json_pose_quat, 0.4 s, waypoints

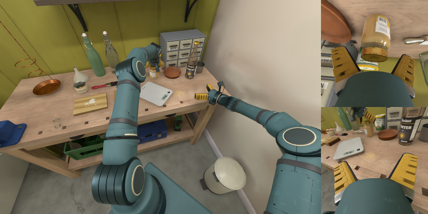R 685 195 91, 17 97 -17, 99 -17 0, 87. L 712 593 100, 36 36 -86, -70 71 0, 87. Camera 71 47 616, 52 39 -76, 60 -80 0
{"right": {"position": [0.685, 0.195, 0.091], "rotation": [0.415, -0.586, -0.493, -0.492], "gripper": 0.087}, "left": {"position": [0.712, 0.593, 0.100], "rotation": [0.244, -0.366, 0.892, 0.101], "gripper": 0.087}}

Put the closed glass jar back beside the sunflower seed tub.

{"right": {"position": [0.685, 0.194, 0.091]}, "left": {"position": [0.697, 0.578, 0.136]}}
